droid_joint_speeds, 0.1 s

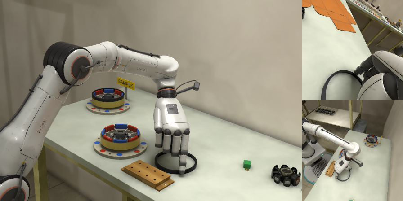R joints -24 33 77 -68 117 93, 619 112 873, 0 -2 -100, -25 -97 2, 98, tips 21 -16 175, 21 144 178, 9 62 105, -14 57 94, -30 55 84. Torso joints 371. Base. Camera 12 -907 1544, 41 83 -37, 90 -43 4

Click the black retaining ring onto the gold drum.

[0.00, 0.03, 0.03, 0.05, -0.08, 0.08, 0.28, 0.000, 0.000, 0.000, 0.000, 0.000, 0.000, 0.000, 0.000, 0.000, 0.000, 0.000, 0.000, 0.000, 0.000, 0.000, 0.000, 0.000, 0.000, 0.00]
